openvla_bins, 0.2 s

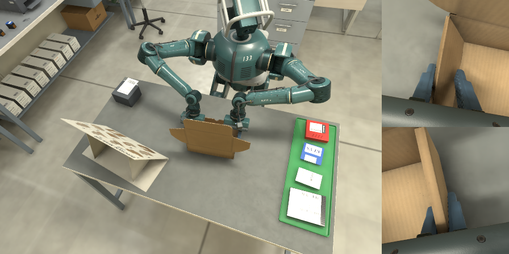R 6 43 1220, -3 85 53, -96 -18 23, 9. L 203 64 1145, -4 85 52, -96 -18 23, 30. Base. Camera 1059, -9 -55 -83

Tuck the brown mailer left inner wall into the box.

128 128 128 128 128 128 15 132 130 129 125 127 127 47 128 128 128
